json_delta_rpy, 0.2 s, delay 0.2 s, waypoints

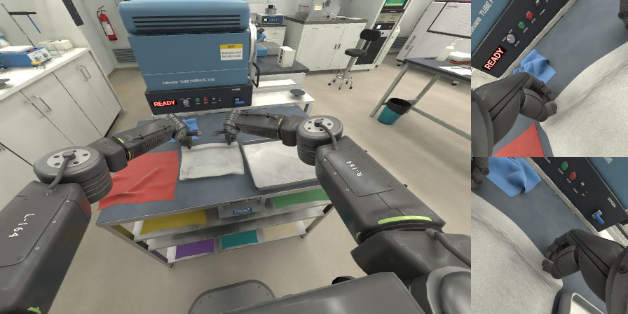R 703 -93 11, -3 0 -100, 100 1 -3, 7, tips 14 34 101, 17 52 103, 4 57 104, -10 55 103, -23 56 92. L 712 91 12, -3 0 -100, -100 2 3, 9, tips 14 -34 101, 17 -53 104, 3 -58 104, -11 -55 102, -23 -57 92. Base. Camera 134 -16 512, 68 -13 -72, -19 -98 0

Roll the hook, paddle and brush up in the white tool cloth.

{"right": {"position": {"x": -5.3, "y": 0.1, "z": -0.8}, "rotation": {"roll": -0.3, "pitch": 0.2, "yaw": 0.1}, "grip": 0.00, "thumb": {"thumb_x": 0.0, "thumb_y": 6.2, "thumb_z": -1.2}, "index": {"index_x": 0.1, "index_y": -5.8, "index_z": -0.3}, "middle": {"middle_x": 0.0, "middle_y": -4.9, "middle_z": 0.1}, "ring": {"ring_x": 0.0, "ring_y": -1.9, "ring_z": 0.0}, "little": {"little_x": 0.0, "little_y": -2.7, "little_z": 0.0}}, "left": {"position": {"x": -5.6, "y": 0.0, "z": -2.1}, "rotation": {"roll": 0.0, "pitch": 0.3, "yaw": -0.5}, "grip": 0.02, "thumb": {"thumb_x": -0.5, "thumb_y": 1.4, "thumb_z": 0.6}, "index": {"index_x": -0.1, "index_y": 2.6, "index_z": -0.2}, "middle": {"middle_x": -0.1, "middle_y": 3.2, "middle_z": 0.0}, "ring": {"ring_x": 0.0, "ring_y": 2.6, "ring_z": 0.0}, "little": {"little_x": -0.6, "little_y": 2.6, "little_z": 0.0}}, "base": {"forward": -0.2, "left": 0.8, "turn_left": 0.0}}
